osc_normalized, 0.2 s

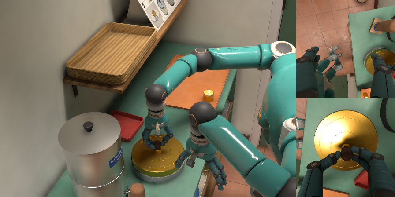R 550 102 108, 1 0 -100, 97 26 1, 21, tips 0 -18 143, 12 20 145, -12 20 145. L 384 338 227, 0 0 -100, 92 -40 0, 126, tips 0 75 145, 12 -74 147, -12 -74 147. Camera 372 1082 1087, 16 -78 -61, -99 -16 -6

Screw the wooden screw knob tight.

[-0.004, 0.002, 0.005, 0.001, -0.001, -0.674, 0.90, 0.000, 0.000, 0.000, 0.000, 0.000, 0.000, 0.000, 0.000, 0.000, 0.000, 0.000, 0.000, 0.000, 0.000, 0.000, -1.00, 0.000, 0.000, 0.000, 0.000, 0.000, 0.000, 0.000, 0.000, 0.000]
